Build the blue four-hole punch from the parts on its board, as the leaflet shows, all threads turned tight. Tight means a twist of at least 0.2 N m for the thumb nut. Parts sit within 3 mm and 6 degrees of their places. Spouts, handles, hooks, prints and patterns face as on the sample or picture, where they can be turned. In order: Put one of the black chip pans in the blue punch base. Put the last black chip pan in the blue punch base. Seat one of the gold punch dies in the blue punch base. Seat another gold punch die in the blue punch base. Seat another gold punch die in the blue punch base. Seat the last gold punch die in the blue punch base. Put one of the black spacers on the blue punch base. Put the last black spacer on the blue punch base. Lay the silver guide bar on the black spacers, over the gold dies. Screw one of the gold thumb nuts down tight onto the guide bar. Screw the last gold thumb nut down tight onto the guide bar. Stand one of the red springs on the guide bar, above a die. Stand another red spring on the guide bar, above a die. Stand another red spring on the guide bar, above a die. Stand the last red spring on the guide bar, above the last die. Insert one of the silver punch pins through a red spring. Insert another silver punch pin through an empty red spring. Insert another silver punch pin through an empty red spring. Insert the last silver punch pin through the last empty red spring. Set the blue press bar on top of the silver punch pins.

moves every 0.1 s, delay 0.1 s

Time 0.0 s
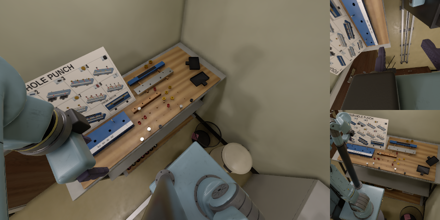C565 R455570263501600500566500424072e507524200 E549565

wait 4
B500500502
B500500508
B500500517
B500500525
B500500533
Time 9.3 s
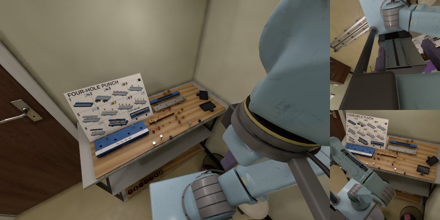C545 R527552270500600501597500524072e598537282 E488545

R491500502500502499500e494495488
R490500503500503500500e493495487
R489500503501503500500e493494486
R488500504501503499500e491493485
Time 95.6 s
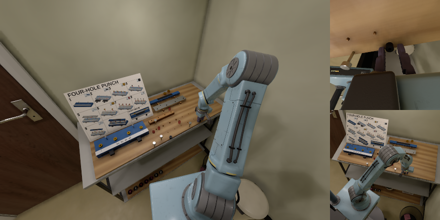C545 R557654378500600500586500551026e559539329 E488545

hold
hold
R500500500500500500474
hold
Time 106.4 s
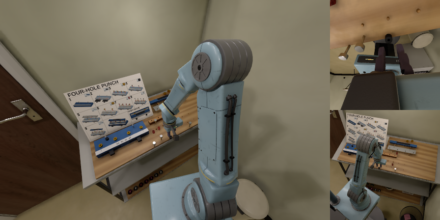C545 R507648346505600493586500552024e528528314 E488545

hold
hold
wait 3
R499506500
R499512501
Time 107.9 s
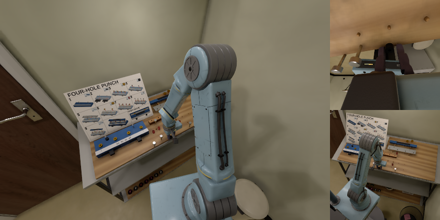C545 R507655346505600493586500552024e525532320 E488545

hold
hold
hold
hold
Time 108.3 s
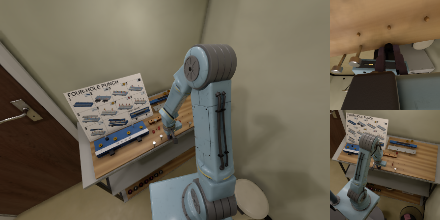C545 R507655346505600493586500551017e525532320 E488545

hold
hold
R500493500
R499484500
R493471502
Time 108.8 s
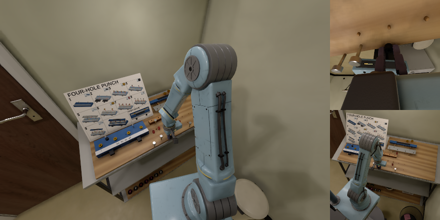C545 R507653346505600493586500551016e526530318 E488545

R483464505
R468472508
R455484510
R448491512
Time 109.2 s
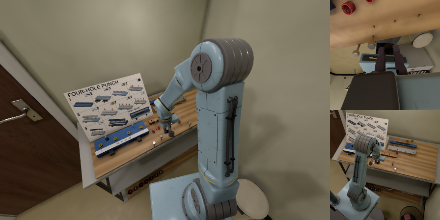C545 R496640349505600493586500552016e524527312 E488545

R448493512
R448494513
R448494512
R449493511
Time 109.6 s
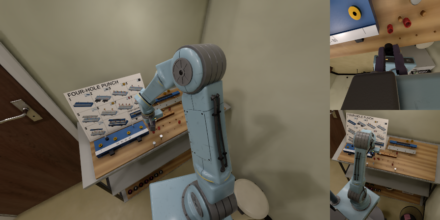C545 R477637354505600493586500552016e516531316 E488545

R451493511
R458495510e480515513
R467497508
R479499506
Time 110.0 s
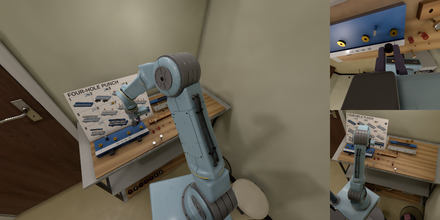C545 R456634358505600493586500552016e506538322 E488545

R488502503
hold
hold
hold
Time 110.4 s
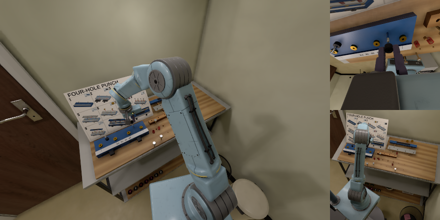C545 R449635360505600493586500552016e502541324 E488545

R500500500
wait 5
R500505500501500498500
R500510500502500496500
R499510500502500497500
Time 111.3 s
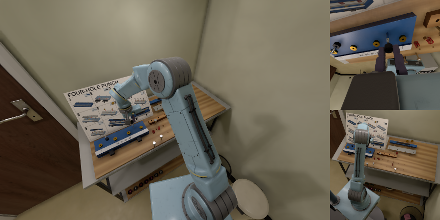C545 R449635360506600493586499552016e501541324 E488545

R500507500501500498500
R500506499
R499506499
R500505500
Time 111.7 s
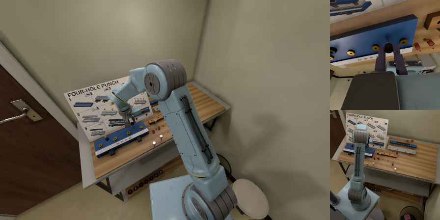C545 R449639360509599495585495552016e499543324 E488545

R499506500
R499506500
R499506499
hold
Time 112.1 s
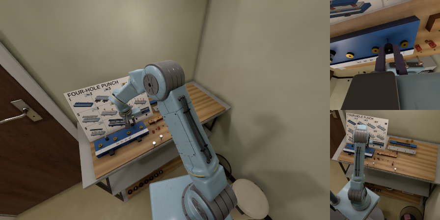C545 R449641360509599495586494552016e498544325 E488545

hold
hold
R500504500499500502500
R500508500498500504500
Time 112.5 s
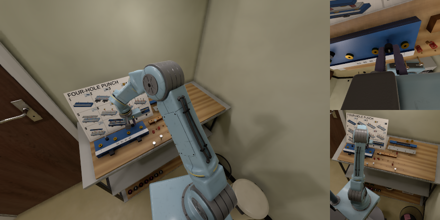C545 R449642360509599495585494552016e498544325 E488545

R500511500498500504500
R500511500
R500508500
R500505500
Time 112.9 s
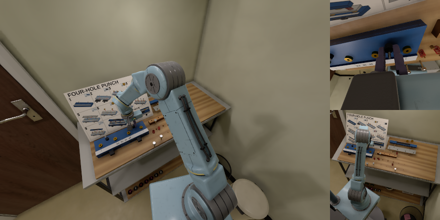C545 R449647360505600493586499552016e498546328 E488545

hold
hold
R500501500500500500510
R500501500500500500507
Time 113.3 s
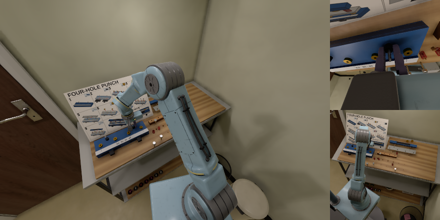C545 R449647360505600493586499552016e498546328 E488545

hold
hold
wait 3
R499498499
R499492499
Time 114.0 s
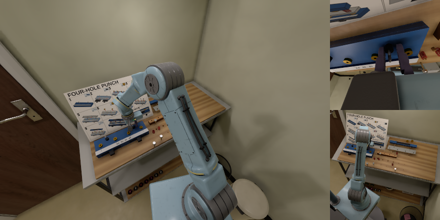C545 R449648360505600493586499552024e498546328 E488545

R499484499
R500471500
R501460502
R506456508500505500500
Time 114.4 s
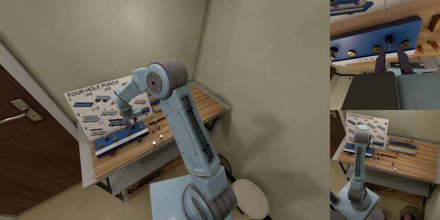C545 R449635360505600493586500552024e502541324 E488545

R513461516500511500532
R522479527501517499500
R530498535502522499500
R533509539502525499500
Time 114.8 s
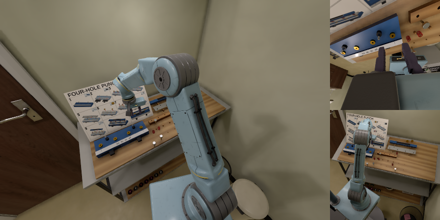C545 R456625369504600494594498534041e506538322 E488545

R533511539502526499500
R532512539502526499500
R533513539502526499500
R533512538502525500500
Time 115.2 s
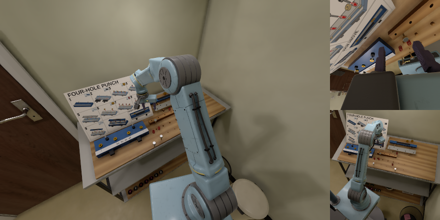C545 R470630385503600495600497495056e509541328 E488545

R533512538502525500500
R533512538502525499500
R532512538502525499500
R533512538502526500500
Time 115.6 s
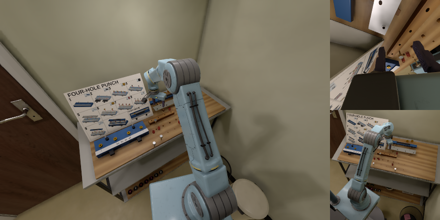C545 R485635402502600497591497458056e512547336 E488545

R533512538502525501500
R532512538502525501500e512522523
R530512536501524500500e511524523
R526510530501520500500
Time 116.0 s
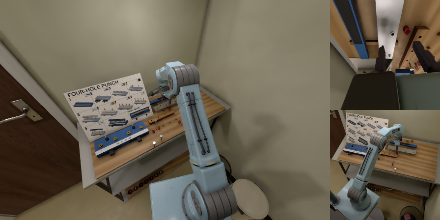C545 R501641421500600499565499424056e517559349 E488545

R520509523501515500500
R512508514501509500500
R506508506501504500500
R501505501
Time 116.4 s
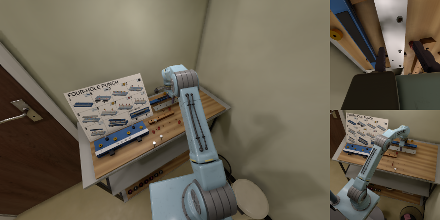C545 R506644427500600500552500415056e519564353 E488545

hold
R499500500500500500500
hold
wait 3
R500506501
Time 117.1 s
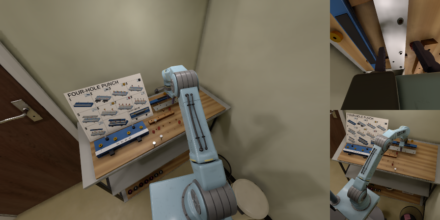C545 R506645428500600500552500415056e519564353 E488545

R500513501
R500516501
R500515500
R501510500
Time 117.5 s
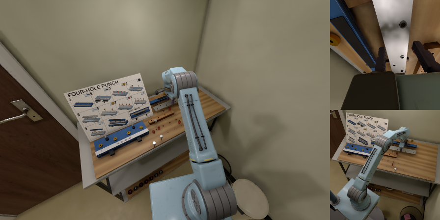C545 R506650428500600500552500415056e518567355 E488545

R501505500
hold
hold
R499500500500500500460
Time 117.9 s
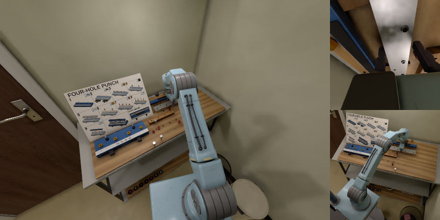C545 R507652428500600500552500415056e518568355 E488545

R500500500500500500460
R500500500500500500460
R500500500500500500460
R500500500500500500490
